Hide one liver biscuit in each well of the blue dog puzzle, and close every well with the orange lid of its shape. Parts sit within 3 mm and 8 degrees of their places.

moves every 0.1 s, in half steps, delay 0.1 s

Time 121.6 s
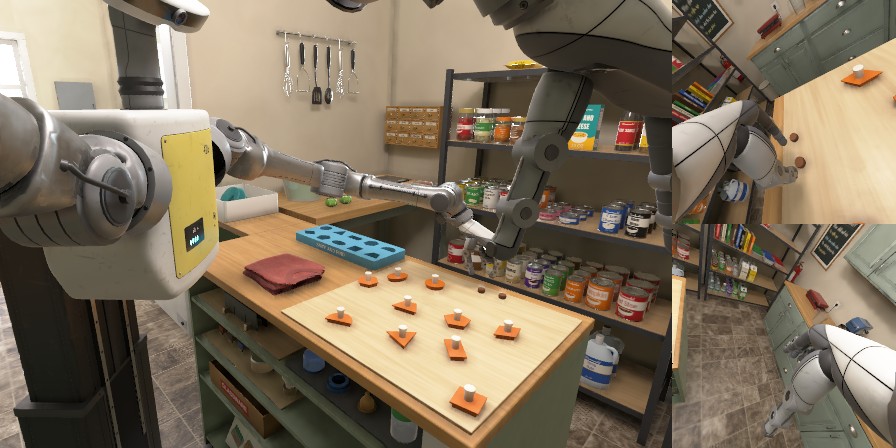C517 R541522310500600500600500499104t509490633i525612635m507613635r489613631e432472277 L603614509504600497413505549023t514476634i517422636m507453580r489456571e494554542

hold
L501520498501500498500t501496500i500504500
L504542498t501494500i500505500
L502552497i500505500
L500544500t501496500i500505500
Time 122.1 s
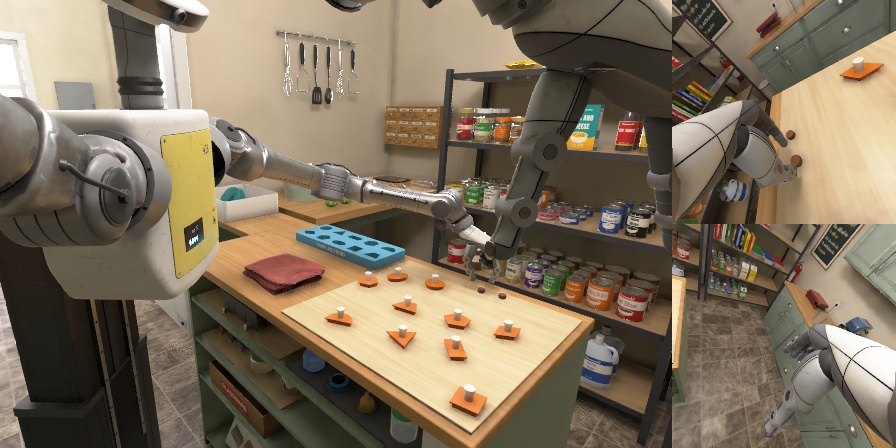C517 R541522310500600500600500499104t509490633i525612635m507613635r489613631e432472277 L603619508504600498413505549016t515472634i517426636m507453580r489456571e494557540

L497530500t501497500i500505500
L499512502t501497500i500505500
Lt500497500i500506500
Lt500497500i500506500
Lt500497500i500506500
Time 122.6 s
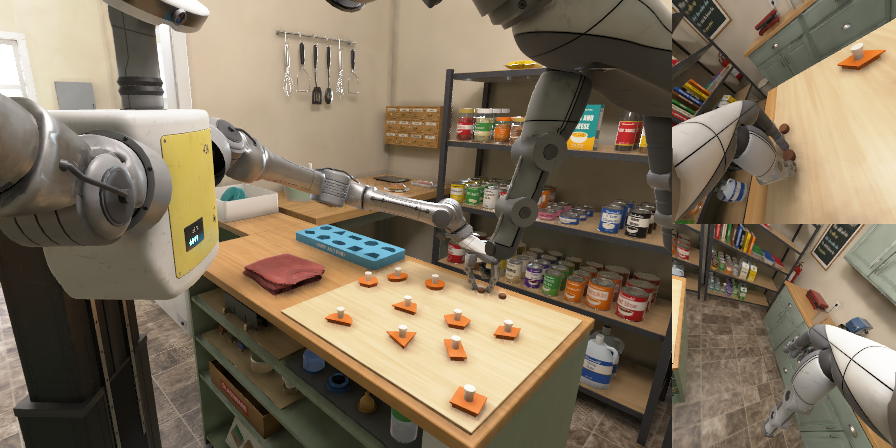C517 R541522310500600500600500499104t509490633i525612635m507613635r489613631e432472277 L604625508505600498413505549008t516468634i517434636m507453580r489456571e495560538

Lt500499500i500503499
Lt500497499i501504498m500500498r500500499
Lm500500497r500500497
L497496500t501494499i501505499m500500497
L497478500t500495499m500500497r500500497
